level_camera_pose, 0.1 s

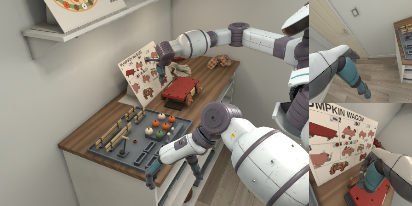R -1 752 1448, 0 100 -2, -3 2 100, 0, tips 24 43 133, 27 71 135, 9 55 79. L 28 629 575, -1 100 0, 100 1 8, 119, tips 21 14 152, 30 -130 154, 6 -130 154. Base. Camera 897, -3 53 85, 100 6 0
R500688612500600498497502600000t500500500i500500500m500500500 L507657394499600500600501508119t500500500i500500500m500500500 B500500500

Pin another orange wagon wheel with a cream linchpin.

R500693612499600499497501600000t501504499i501495498
